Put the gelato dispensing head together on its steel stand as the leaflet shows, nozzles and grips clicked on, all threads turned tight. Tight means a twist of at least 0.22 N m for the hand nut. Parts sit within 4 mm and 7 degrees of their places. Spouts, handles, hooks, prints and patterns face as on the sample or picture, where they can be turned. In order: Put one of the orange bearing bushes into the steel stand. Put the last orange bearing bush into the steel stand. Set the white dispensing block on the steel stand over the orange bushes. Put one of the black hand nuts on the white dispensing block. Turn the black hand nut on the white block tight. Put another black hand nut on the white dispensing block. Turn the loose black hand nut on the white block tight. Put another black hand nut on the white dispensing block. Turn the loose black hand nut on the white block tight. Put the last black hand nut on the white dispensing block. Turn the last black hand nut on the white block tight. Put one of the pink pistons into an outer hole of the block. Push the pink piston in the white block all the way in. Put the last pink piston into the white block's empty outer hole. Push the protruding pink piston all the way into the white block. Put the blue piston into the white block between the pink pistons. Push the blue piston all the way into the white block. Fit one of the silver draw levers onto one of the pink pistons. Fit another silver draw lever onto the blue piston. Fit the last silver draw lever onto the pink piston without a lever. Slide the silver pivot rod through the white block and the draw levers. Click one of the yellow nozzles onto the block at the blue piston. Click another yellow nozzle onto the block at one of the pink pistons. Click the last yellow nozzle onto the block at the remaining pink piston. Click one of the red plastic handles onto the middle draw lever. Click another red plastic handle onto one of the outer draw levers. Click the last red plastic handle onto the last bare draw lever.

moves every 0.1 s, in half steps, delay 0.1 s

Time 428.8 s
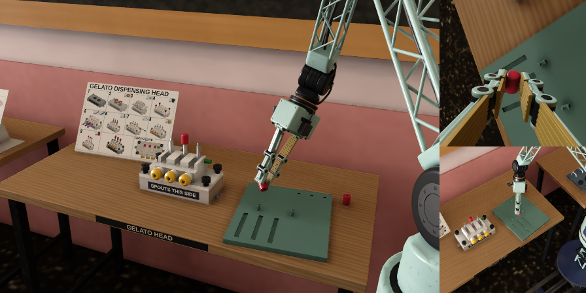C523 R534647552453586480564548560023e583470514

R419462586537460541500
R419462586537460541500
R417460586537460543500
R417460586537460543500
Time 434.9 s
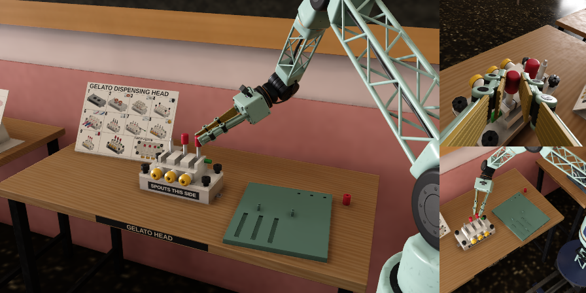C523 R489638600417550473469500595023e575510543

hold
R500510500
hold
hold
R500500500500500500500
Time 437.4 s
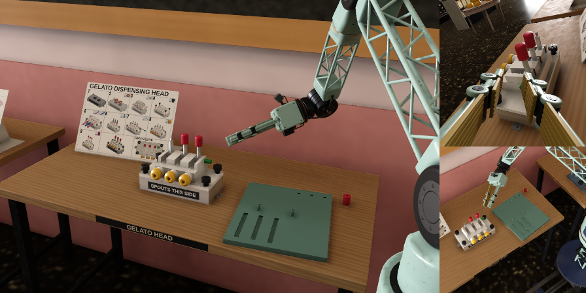C523 R519640595407533486506553585033e601511546

R578518470439536509500
R578520470439536511500
R578518472439536513500
R578520472439534513500
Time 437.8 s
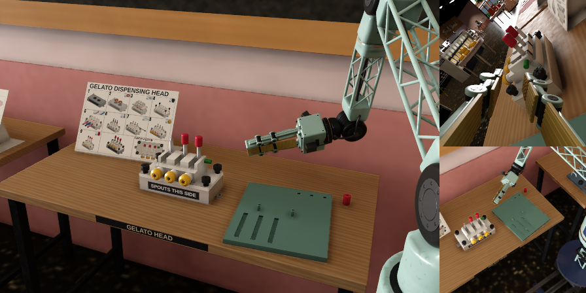C523 R536644588402522502520585548036e617514548

R578518472439534515500
R578520472441534518500
R580520472440536520500
R580518472442536522500
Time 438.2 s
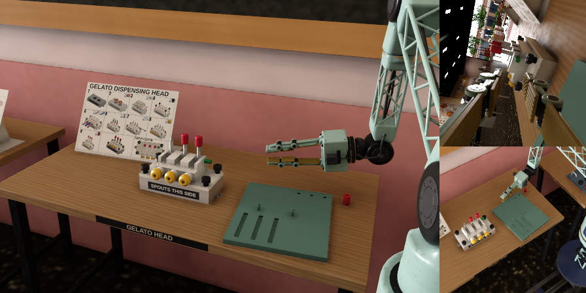C523 R553648582403515521515599499036e634519547

R580520470442536522500
R580522472442536524503
R580520470444536526500
R582520470446536528500
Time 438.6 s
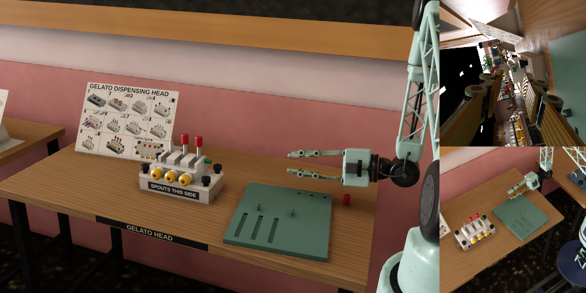C523 R571652576411513543491589456036e651525545

R584520470448538530500
R584522470450538530500
R586522470451540532500
R589522469451542534500
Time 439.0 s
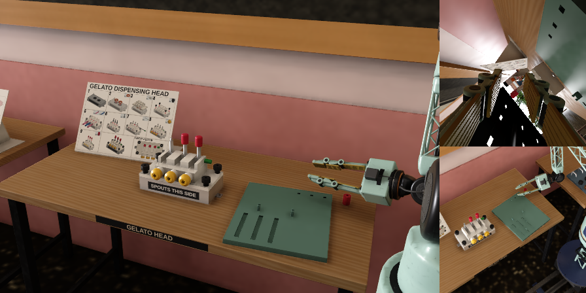C523 R590657569424514563456560434039e668531541

R591522469453542535500
R591522469457542535500
R588524471461542535500
R576526478468538532500
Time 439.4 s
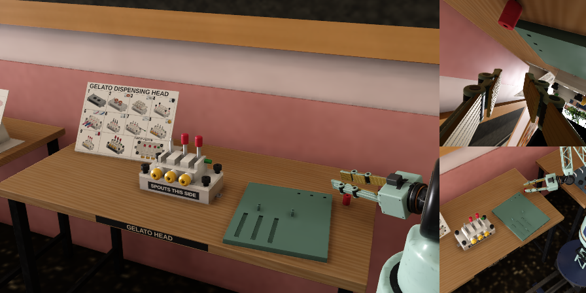C523 R610661562443521579424521439039e684537535

R549530492478526520500
R524534506487516511500
R503534514
R495526514498502500500
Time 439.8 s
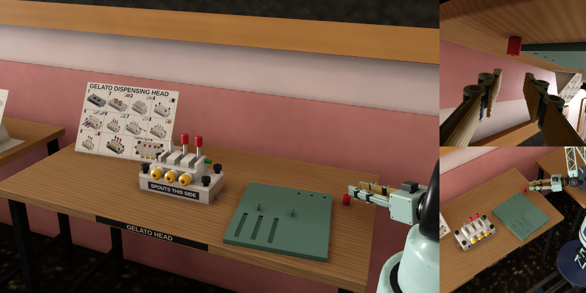C523 R619668560453525585412501452039e687543536

R495512508
hold
hold
hold
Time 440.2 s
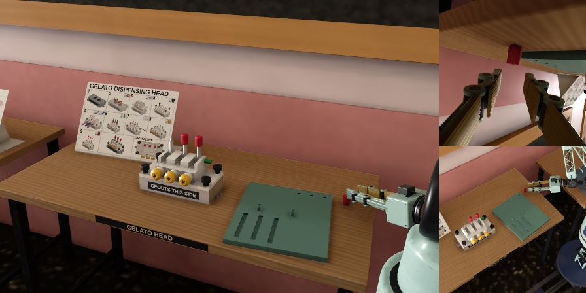C523 R618670562454526585412501452039e686544537

hold
hold
R498500500
hold
hold
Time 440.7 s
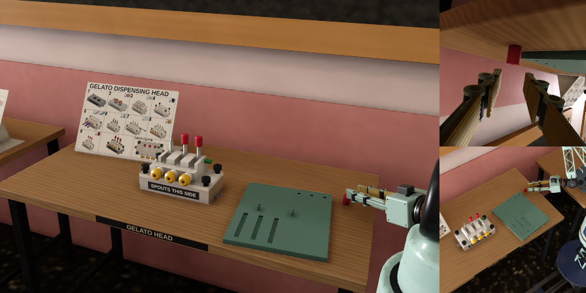C523 R618670562454526585412501452039e685544537

hold
R500506504
R497514512
R495528520
R490538525
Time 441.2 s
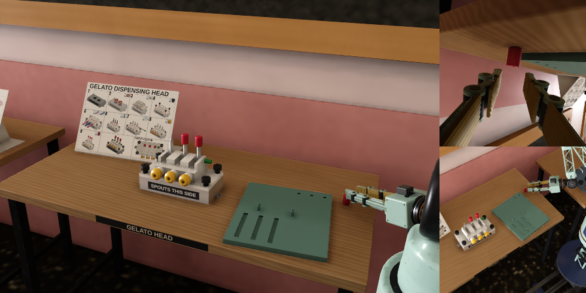C523 R617672563454526585412501452039e683547539

R490538525
R490534521
R493524514
R495516510
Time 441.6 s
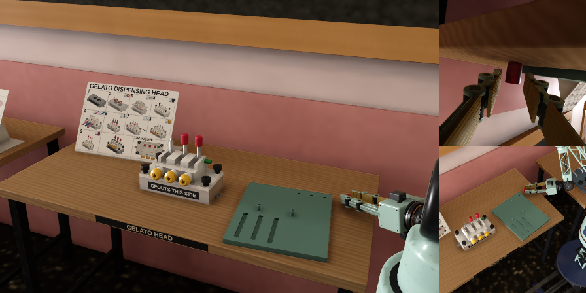C523 R615680568453525585413501452039e679553543

hold
hold
hold
R498500500500500500477
